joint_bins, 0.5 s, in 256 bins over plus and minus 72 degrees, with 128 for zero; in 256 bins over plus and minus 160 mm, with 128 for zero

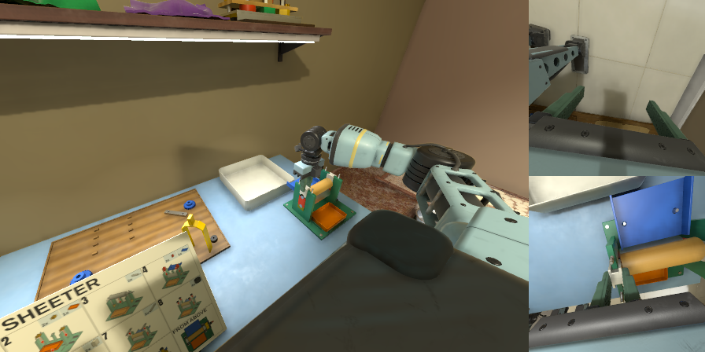R joints 87 70 -79 87 85 -88 17, 460 -491 991, 0 0 -100, 1 -100 0, 19. L joints -6 16 -27 39 -160 18 -170, 14 323 417, -1 0 -100, 2 100 0, 110. Torso joints 502. Base. Camera 106 -50 1443, 67 -46 -59, -57 -82 0

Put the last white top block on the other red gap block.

126 127 128 127 127 131 128 31 128 128 128 128 128 128 128 255 128 128 128 128
